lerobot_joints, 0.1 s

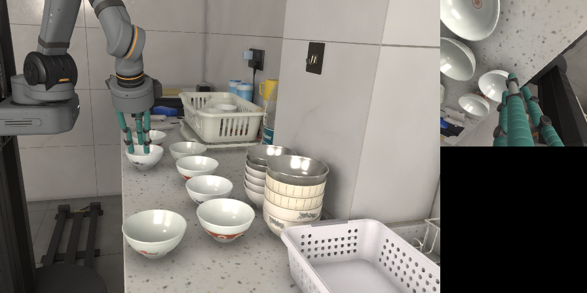R joints 65 -18 17 129 9 57 -67, 344 -236 92, 9 36 -93, -22 -90 -37, 32. Torso joints 717. Camera 301 -1156 394, 27 91 -31, 96 -27 5
{"j1.pos": 64.7, "j2.pos": -17.9, "j3.pos": 16.8, "j4.pos": 129.1, "j5.pos": 9.4, "j6.pos": 57.2, "j7.pos": -67.3, "grip.pos": 25, "t1.pos": 717.2}

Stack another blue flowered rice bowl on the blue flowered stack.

{"j1.pos": 64.1, "j2.pos": -17.9, "j3.pos": 18.3, "j4.pos": 130.6, "j5.pos": 11.9, "j6.pos": 53.7, "j7.pos": -67.7, "grip.pos": 25, "t1.pos": 717.1}
